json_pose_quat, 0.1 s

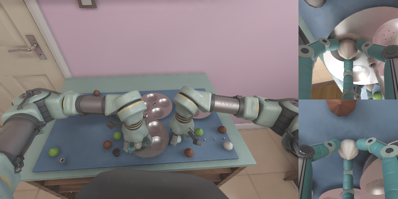R 428 -96 33, 0 0 -100, 0 100 0, 30, tips 0 -23 147, 20 12 147, -20 12 147. L 380 70 59, 4 -3 -100, 92 39 2, 32, tips 0 23 147, 22 -13 146, -21 -12 147. Base. Camera 107 5 599, 69 5 -72, 7 -100 0
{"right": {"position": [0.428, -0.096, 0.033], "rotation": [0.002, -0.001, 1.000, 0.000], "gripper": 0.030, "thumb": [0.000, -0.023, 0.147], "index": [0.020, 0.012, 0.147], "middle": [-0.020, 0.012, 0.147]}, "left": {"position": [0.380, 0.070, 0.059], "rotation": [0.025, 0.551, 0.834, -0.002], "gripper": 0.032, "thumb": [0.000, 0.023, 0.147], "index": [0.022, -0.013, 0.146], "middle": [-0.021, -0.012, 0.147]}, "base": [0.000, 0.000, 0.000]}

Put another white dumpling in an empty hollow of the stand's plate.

{"right": {"gripper": 0.016, "thumb": [0.000, -0.019, 0.146], "index": [0.015, 0.009, 0.145], "middle": [-0.016, 0.009, 0.145]}, "left": {"position": [0.376, 0.072, 0.069], "gripper": 0.040, "thumb": [0.000, 0.028, 0.147], "index": [0.026, -0.016, 0.146], "middle": [-0.025, -0.015, 0.147]}}
